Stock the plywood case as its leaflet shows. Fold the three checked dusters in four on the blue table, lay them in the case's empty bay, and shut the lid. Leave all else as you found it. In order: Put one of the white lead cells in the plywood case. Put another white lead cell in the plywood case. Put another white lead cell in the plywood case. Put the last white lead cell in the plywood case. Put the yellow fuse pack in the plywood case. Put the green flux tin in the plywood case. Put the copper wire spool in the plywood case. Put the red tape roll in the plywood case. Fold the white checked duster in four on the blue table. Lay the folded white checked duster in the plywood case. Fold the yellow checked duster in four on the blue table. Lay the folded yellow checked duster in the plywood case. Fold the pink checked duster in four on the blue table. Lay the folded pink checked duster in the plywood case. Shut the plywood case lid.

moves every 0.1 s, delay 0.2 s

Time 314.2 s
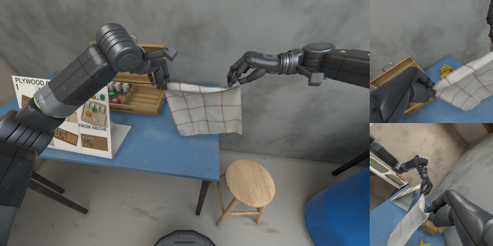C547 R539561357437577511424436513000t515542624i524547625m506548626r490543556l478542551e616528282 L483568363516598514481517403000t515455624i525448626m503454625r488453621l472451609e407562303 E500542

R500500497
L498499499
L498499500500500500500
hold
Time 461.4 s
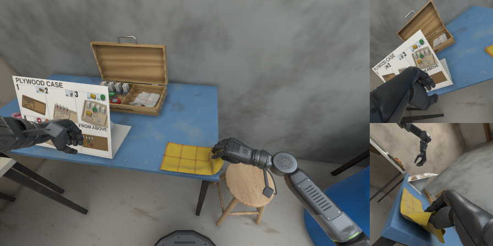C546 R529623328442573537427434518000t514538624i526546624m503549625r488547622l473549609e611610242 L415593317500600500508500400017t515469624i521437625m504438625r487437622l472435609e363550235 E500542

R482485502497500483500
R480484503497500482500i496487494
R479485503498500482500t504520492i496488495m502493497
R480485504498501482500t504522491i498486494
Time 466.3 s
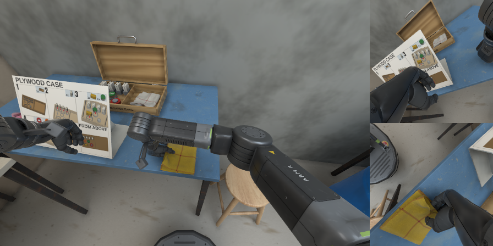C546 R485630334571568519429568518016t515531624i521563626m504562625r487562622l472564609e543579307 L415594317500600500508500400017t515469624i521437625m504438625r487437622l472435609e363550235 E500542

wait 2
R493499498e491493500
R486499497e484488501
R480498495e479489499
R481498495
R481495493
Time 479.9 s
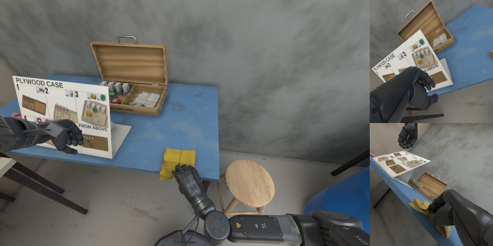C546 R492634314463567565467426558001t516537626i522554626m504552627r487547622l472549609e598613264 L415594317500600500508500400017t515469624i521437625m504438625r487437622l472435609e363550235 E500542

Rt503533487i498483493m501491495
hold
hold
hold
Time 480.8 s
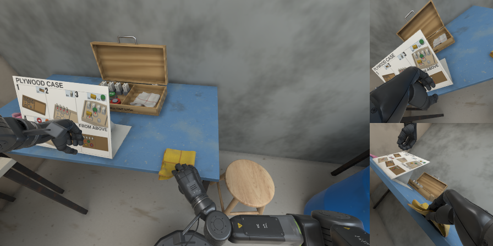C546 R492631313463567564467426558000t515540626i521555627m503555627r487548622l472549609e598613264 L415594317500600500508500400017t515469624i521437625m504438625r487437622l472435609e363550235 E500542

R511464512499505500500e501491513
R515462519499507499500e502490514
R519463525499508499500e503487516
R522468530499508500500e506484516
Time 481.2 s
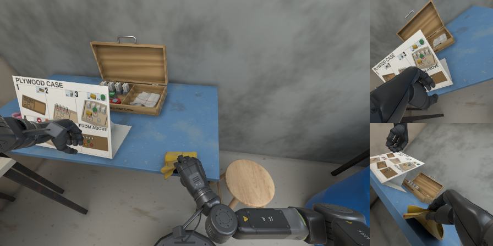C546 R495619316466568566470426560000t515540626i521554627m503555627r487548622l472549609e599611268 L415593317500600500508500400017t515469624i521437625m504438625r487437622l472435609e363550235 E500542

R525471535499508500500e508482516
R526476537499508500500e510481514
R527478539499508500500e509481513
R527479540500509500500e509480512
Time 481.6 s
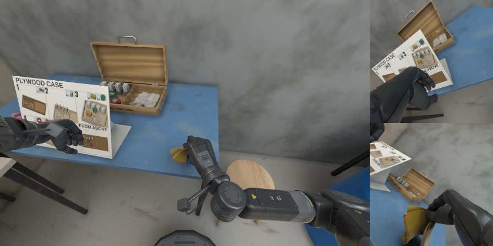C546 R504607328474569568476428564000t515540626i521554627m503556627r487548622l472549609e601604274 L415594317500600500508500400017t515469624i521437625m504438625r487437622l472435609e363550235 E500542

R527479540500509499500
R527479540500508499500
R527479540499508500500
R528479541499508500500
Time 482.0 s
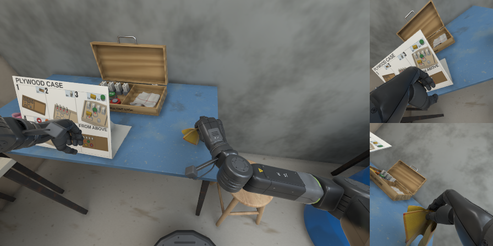C546 R515599344483570570483428567000t515540626i521554627m503556627r487548622l472549609e605597279 L415594317500600500508500400017t515469624i521437625m504438625r487437622l472435609e363550235 E500542

R526480538499508500500e504482511
R518486525
R507494509500502500500
hold
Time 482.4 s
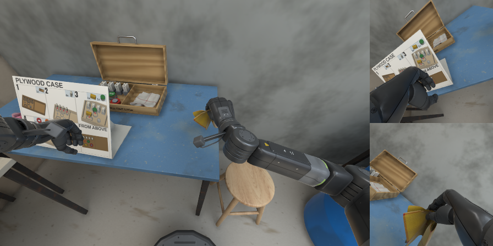C546 R525591360490571570490429570000t515540626i521554627m503556627r487548622l472549609e607590282 L415594317500600500508500400017t515469624i521437625m504438625r487437622l472435609e363550235 E500542

hold
hold
hold
hold
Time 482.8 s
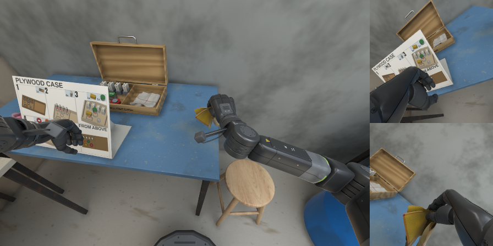C546 R526591360491571570490429570000t515540626i521554627m503556627r487548622l472549609e607588283 L415594317500600500508500400017t515469624i521437625m504438625r487437622l472435609e363550235 E500542

R500500499
hold
hold
hold
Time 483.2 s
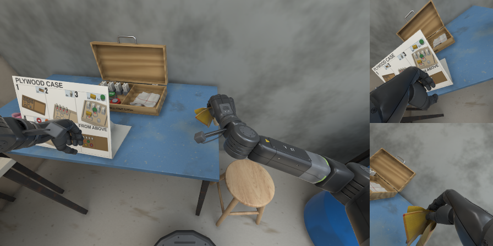C546 R526591360491571570490429570000t515540626i521554627m503556627r487548622l472549609e607588283 L415594317500600500508500400017t515469624i521437625m504438625r487437622l472435609e363550235 E500542

hold
hold
hold
B502502503
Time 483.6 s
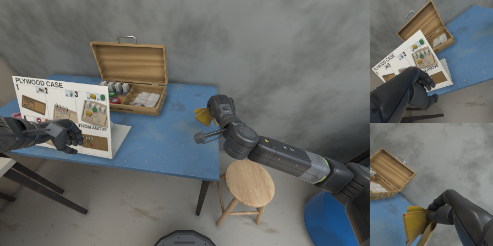C546 R525591360491571570490429570000t515540626i521554627m503556627r487548622l472549609e607589283 L415594317500600500508500400017t515469624i521437625m504438625r487437622l472435609e363550235 E500542

B510508515
B521518533
L498501503500500499500 B532528550
B538534560
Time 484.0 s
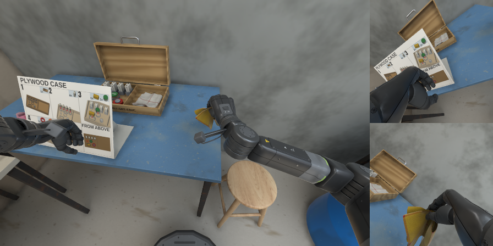C546 R525590361490570570491429570000t515540626i521554627m503556627r487548622l472549609e607589282 L414593318499600500508500400017t515469624i521437625m504438625r487437622l472435609e362550237 E500542

R496500503 B540536563
B536532557
B528525545
B516514526
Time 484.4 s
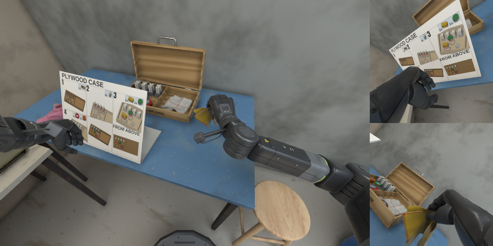C547 R525591360491571570490429570000t515540626i521554627m503556627r487548622l472549609e610589278 L415594317500600500508500400017t515469624i521437625m504438625r487437622l472435609e365550235 E500542

hold
hold
hold
hold
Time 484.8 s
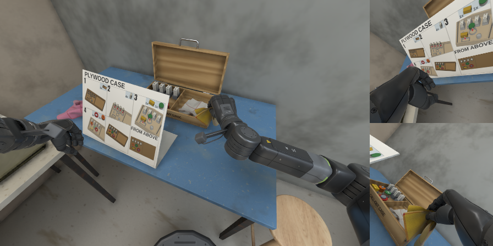C547 R526591359491571570490429570000t515540626i521554627m503556627r487547622l472549609e608588282 L416594317501600500508500400017t515469624i521437625m504438625r487437622l472435609e364550234 E500542

hold
hold
hold
hold
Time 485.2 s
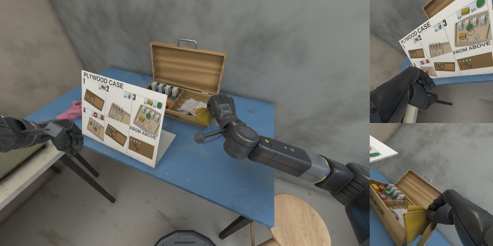C546 R526591360491571570490429570000t515540626i521554627m503556627r487547622l472549609e607589283 L415594317500600500508500400017t515469624i521437625m504438625r487437622l472435609e363550235 E500542

hold
hold
hold
hold
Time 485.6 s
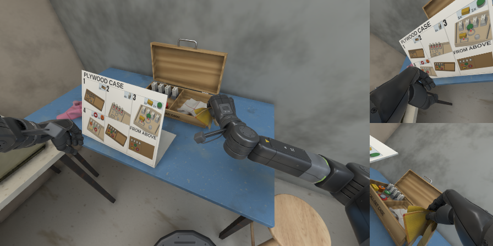C546 R525591360491571570490429570000t515540626i521554627m503556627r487547622l472549609e607589283 L415593317500600500508500400017t515469624i521437625m504438625r487437622l472435609e363550235 E500542

hold
hold
hold
hold
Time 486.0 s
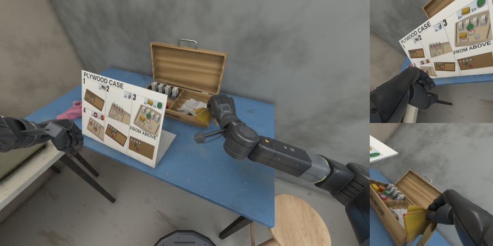C546 R526591360491571570490429570000t515540626i521554627m503556627r487547622l472549609e607589283 L415594317500600500508500400017t515469624i521437625m504438625r487437622l472435609e363550235 E500542

hold
hold
hold
hold
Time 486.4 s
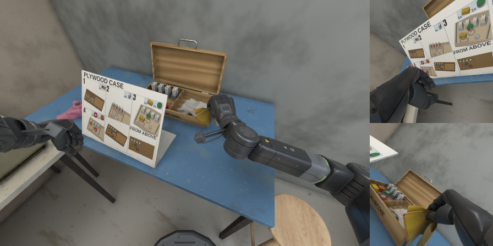C546 R526591360491571570490429570000t515540626i521554627m503556627r487547622l472549609e607589283 L415594317500600500508500400017t515469624i521437625m504438625r487437622l472435609e363550235 E500542

hold
hold
hold
hold
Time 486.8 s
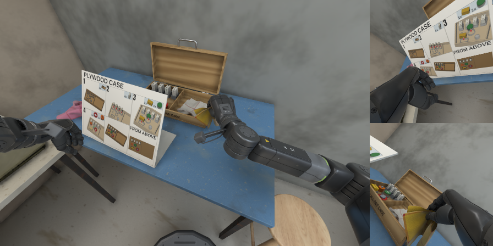C546 R526591360491571570490429570000t515540626i521554627m503556627r487547622l472549609e607589283 L415594317500600500508500400017t515469624i521437625m504438625r487437622l472435609e363550235 E500542

hold
hold
hold
hold
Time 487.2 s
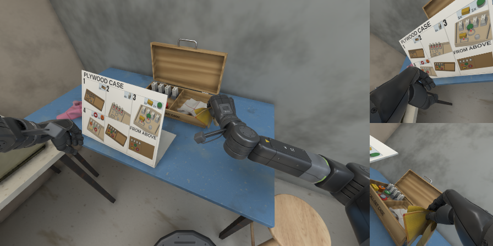C546 R526591360491571570490429570000t515540626i521554627m503556627r487547622l472549609e607589283 L415594317500600500508500400017t515469624i521437625m504438625r487437622l472435609e363550235 E500542

R499496519497501502500
R498493539494502503500
R497491551492502504500e481486525
R497492551492502504500e480484525
R497491550492502505500e478484524
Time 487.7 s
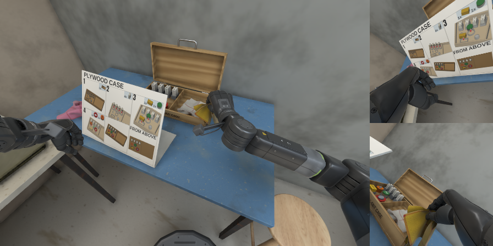C546 R525590367490573568493432573000t515540626i521554627m503556627r487547622l472549609e604587287 L415593317500600500508500400017t515469624i521437625m504438625r487437622l472435609e363550235 E500542

R497492550492502505500e475485523
R497494549491502505500e473483523
R497496551490501505500e470481524
R496498551487501506500e466478524
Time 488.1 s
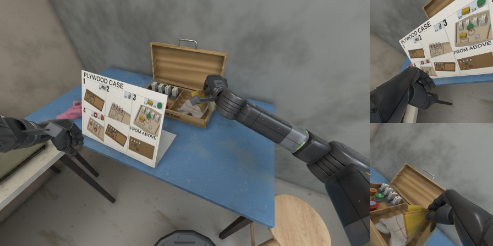C546 R523587387487580559498440580000t515540626i521554627m503555627r487547622l472549609e595581296 L415594317500600500508500400017t515469624i521437625m504438625r487437622l472435609e363550234 E500542

R496500550486500507500e461475524
R496500545486500506500
R498500540488500505500
R498500532490500505500
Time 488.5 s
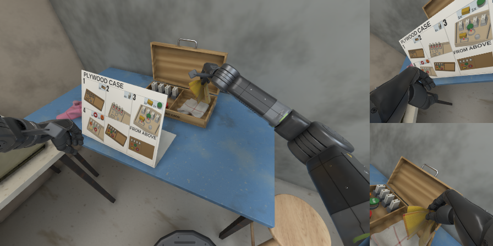C546 R521587407481588545503455589000t515540626i521554627m503555627r487547622l472549609e582573306 L415594317500600500508500400017t515469624i521437625m504438625r487437622l472435609e363550234 E500542

R500500519
hold
hold
hold
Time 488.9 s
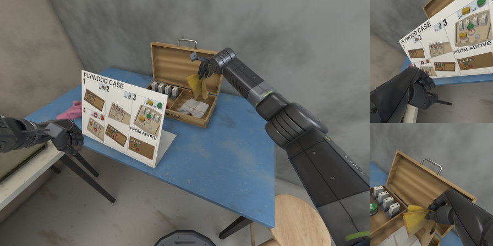C546 R520588419475592532505469595000t515540626i521554627m503555627r487547622l472549609e567564311 L415594317500600500508500400017t515469624i521437625m504438625r487437622l472435609e363550234 E500542

R501499499
hold
hold
R501498499
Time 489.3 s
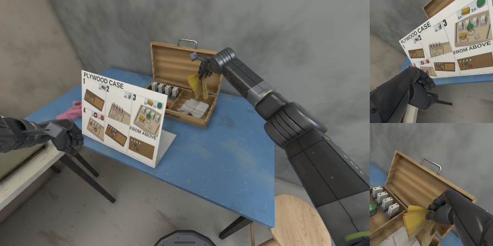C546 R520588419475591532506468595000t515540626i521554627m503555627r487547622l472549609e567564311 L415594317500600500508500400017t515469624i521437625m504438625r487437622l472435609e363550234 E500542

R501498498
hold
hold
hold
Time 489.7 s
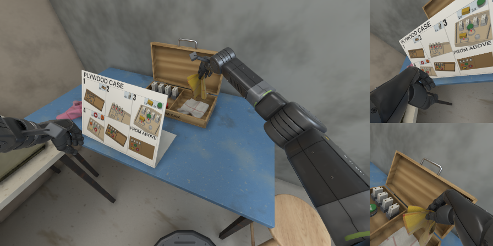C546 R520588419476591532506468595000t515540626i521554627m503555627r487547622l472549609e567564311 L415594317500600500508500400017t515469624i521437625m504438625r487437622l472435609e363550234 E500542

hold
hold
hold
hold
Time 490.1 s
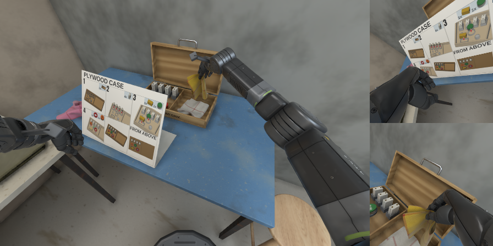C546 R520588419476591532506468595000t515540626i521554627m503555627r487547622l472549609e567564311 L415594317500600500508500400017t515469624i521437625m504438625r487437622l472435609e363550234 E500542

hold
hold
hold
hold
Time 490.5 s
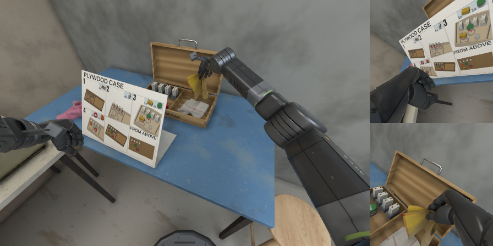C546 R520588419476591532506468595000t515540626i521554627m503555627r487547622l472549609e567564311 L415594317500600500508500400017t515469624i521437625m504438625r487437622l472435609e363550234 E500542

hold
hold
hold
hold
